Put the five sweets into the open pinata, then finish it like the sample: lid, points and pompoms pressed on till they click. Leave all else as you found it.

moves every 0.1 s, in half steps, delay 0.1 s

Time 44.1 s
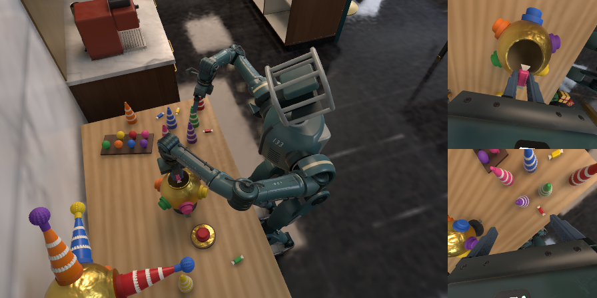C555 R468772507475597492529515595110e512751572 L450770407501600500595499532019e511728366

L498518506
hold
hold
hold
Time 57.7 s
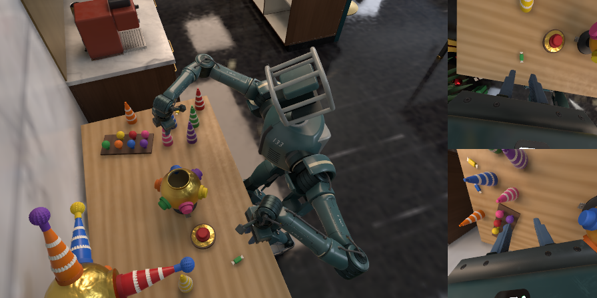C555 R429777476482596522556528422046e475731527 L518772345476597493471500596029e593748316

R468518606497548514500e527510560
R470520606495548514500
R470522606491548514500
R470524604489548511500
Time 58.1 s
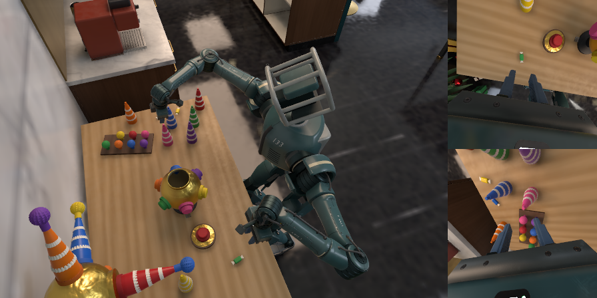C555 R422781497481595525523529407046e480734540 L519772345476597493471500596029e593748316

R470528602487548509500
R472532603488548507500
R474538601486548505500
R476542599484548503500
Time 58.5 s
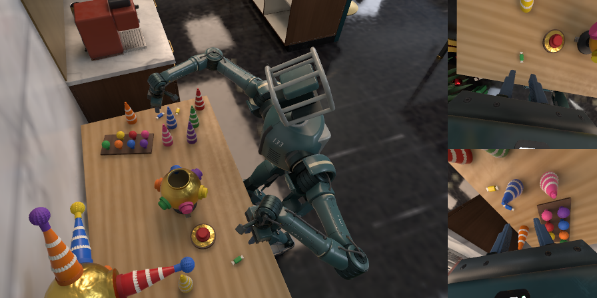C555 R416786516483596523492522403046e485739549 L518772345476597493471500596029e593748316

R477550593482548501500
R479560587482548499500
R484572577480548497500
R486580565480548495500
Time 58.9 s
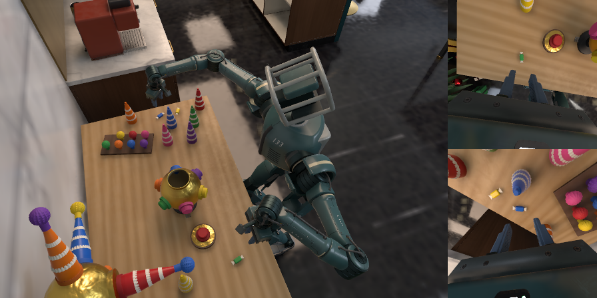C555 R411798538491599514455508411046e488745553 L518772345476597493471500596029e593748316

R491582548480546493500e483526485
R494578528482538491500
R499558514488526493500
R500538504494514496500
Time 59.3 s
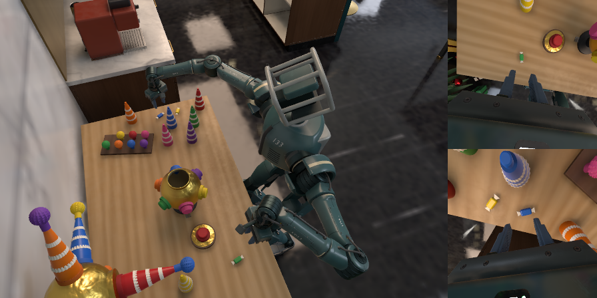C555 R409814546499600501430500428046e485751551 L518772345476597493471500596029e593748316

R500518500
hold
hold
hold
R500500500500492500500
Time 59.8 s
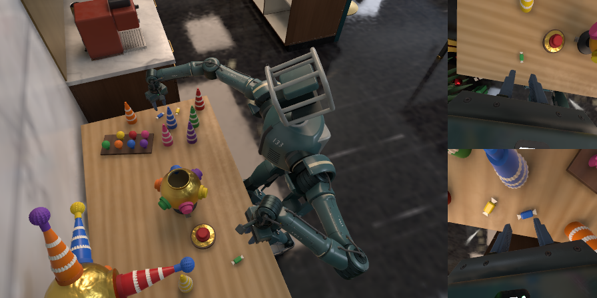C555 R409818546500600500428500431046e483753549 L518772345476597493471500596029e593748316

R498498500500482500500
R498498498500466500500
R496498496500454500500
R496498498500448500500
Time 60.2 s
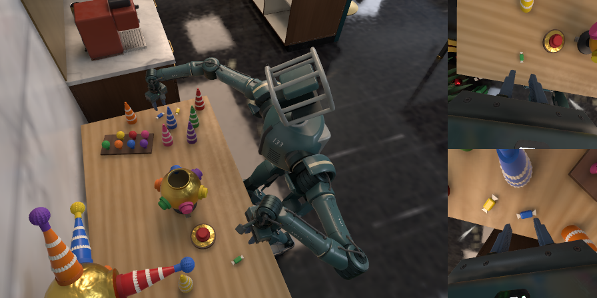C555 R408818546500600500437500422046e483753549 L518772345476597493471500596029e593748316

R496498498500446500500
R498498498500446500500
R498498498500446500500
R496496498500446500500
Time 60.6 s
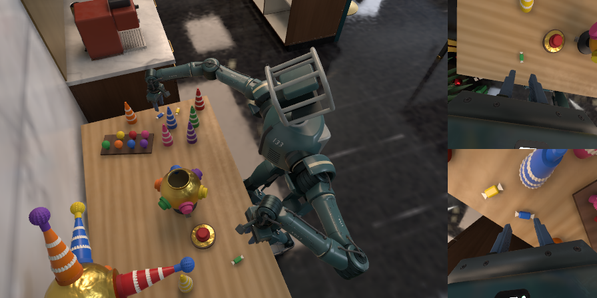C555 R408817546500600500470500404046e483754549 L518772345476597493471500596029e593748316

R496498498500446498500
R496498496500446498500
R496500496500446500500
R496500498500446500500
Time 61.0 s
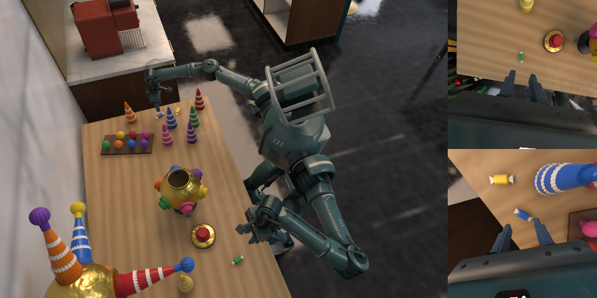C555 R407817545500600500509500400046e482754547 L518772345476597493471500596029e593748316

R496502500500446500500
R496504500500446500500
R498504500500446500500
R500504498500450500500
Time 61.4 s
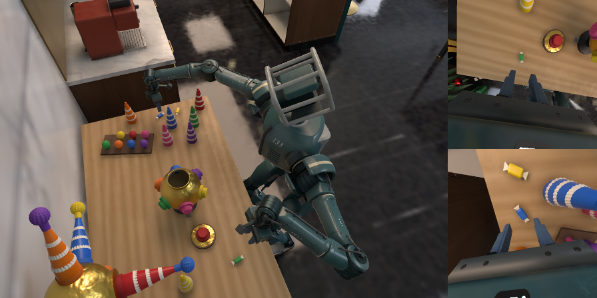C555 R406817545500600501546501411046e481755547 L518772345476597493471500596029e593748316

R500504498498456500500
R500504500498468500500
R500502500500480500500
hold
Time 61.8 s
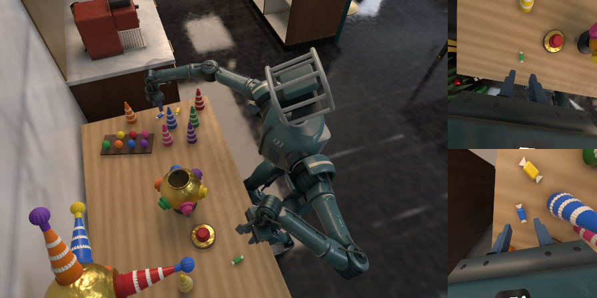C555 R406818545500600500571500430046e481755547 L518772345476597493471500596029e593748316

R500500500
R500500502500500500500
hold
hold
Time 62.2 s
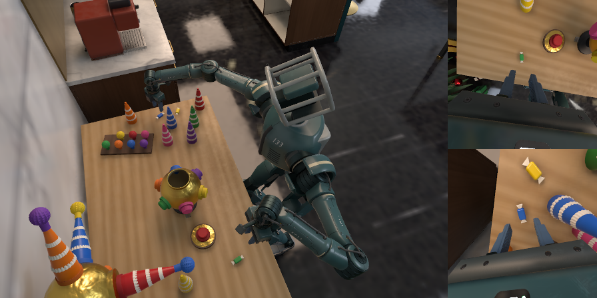C555 R406818545499600500574501433046e482755547 L518772345476597493471500596029e593748316

R502516500500500498500
R502532502
R502550502
R502558502500498500500
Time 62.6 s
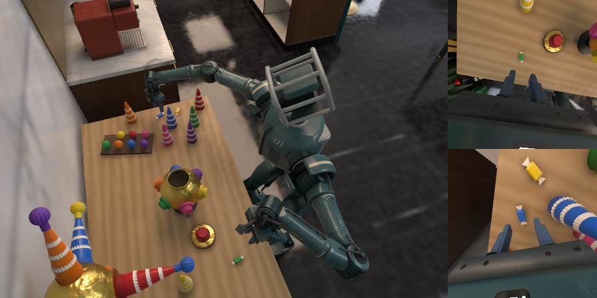C555 R406821545500600500574500433046e481757546 L519772345476597493471500596029e593748316

R502560502
R500554500
R500540500
R500524500
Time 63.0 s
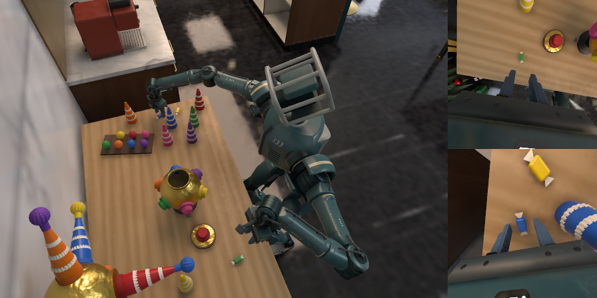C555 R407833545501600500575500433046e480762544 L518772345476597493471500596029e593748316

R500510500
R500504500
hold
R500504500500500500470
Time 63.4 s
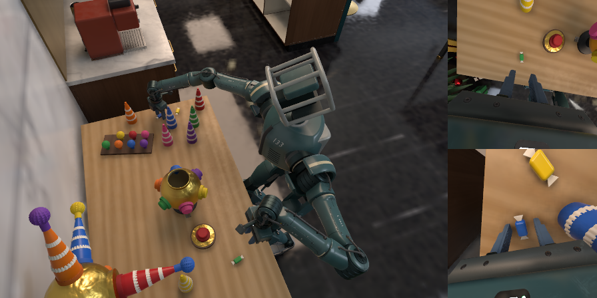C555 R407836545500600500574500433046e480763543 L519772345476597493471500596029e593748316

hold
hold
hold
hold
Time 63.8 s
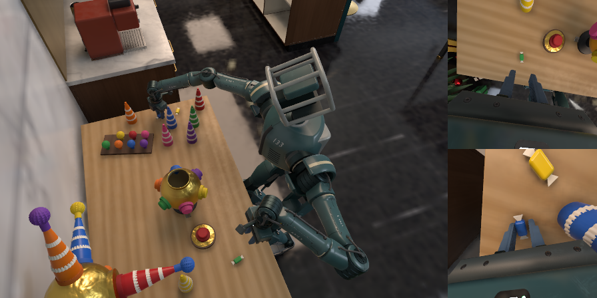C555 R407836545500600500574500433022e480763543 L519772345476597493471500596029e593748316

hold
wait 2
R500486502
R500466502
R500432500e503460514
